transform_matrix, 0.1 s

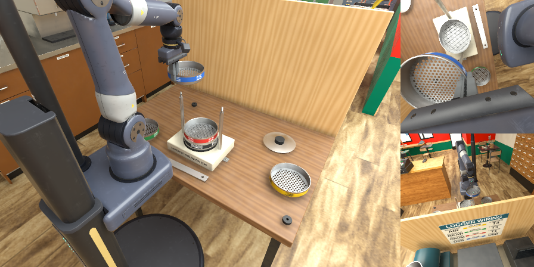R 362 55 341, -1 1 -100, -100 -4 1, 3. Base. Camera -257 -542 758, 61 47 -63, 60 -80 -1
matrix: 0.036 -0.999 -0.008 0.362 -0.999 -0.036 0.007 0.055 -0.007 0.008 -1.000 0.341; gripper: 0.003
base: 0.000 0.000 0.000

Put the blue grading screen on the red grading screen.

matrix: 0.036 -0.999 -0.007 0.339 -0.999 -0.036 -0.003 -0.004 0.003 0.007 -1.000 0.347; gripper: 0.000
